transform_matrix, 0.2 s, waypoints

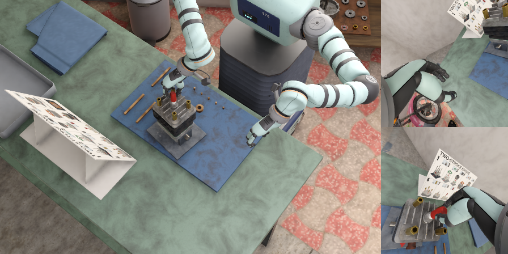R 606 -8 280, 1 2 -100, 79 -61 -1, 5, tips 14 28 104, 13 52 105, 6 38 52. L 573 306 288, 0 0 -100, -95 31 0, 33, tips 13 -17 104, 20 -63 105, 6 -63 105. Base. Camera 1276 623 1719, -37 -31 -87, -62 79 -2
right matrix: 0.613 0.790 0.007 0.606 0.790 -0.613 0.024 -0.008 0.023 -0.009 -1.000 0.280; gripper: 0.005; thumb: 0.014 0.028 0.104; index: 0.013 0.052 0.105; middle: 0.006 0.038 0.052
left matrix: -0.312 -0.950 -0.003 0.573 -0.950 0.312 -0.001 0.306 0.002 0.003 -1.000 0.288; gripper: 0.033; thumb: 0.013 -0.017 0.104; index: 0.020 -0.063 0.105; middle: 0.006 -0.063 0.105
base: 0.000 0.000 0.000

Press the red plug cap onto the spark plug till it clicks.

right matrix: 0.614 0.790 -0.009 0.607 0.790 -0.613 0.021 -0.008 0.011 -0.020 -1.000 0.264; gripper: 0.000; thumb: 0.017 0.057 0.090; index: 0.019 0.023 0.091
left matrix: -0.312 -0.950 -0.006 0.576 -0.950 0.312 0.000 0.306 0.002 0.006 -1.000 0.287; gripper: 0.034
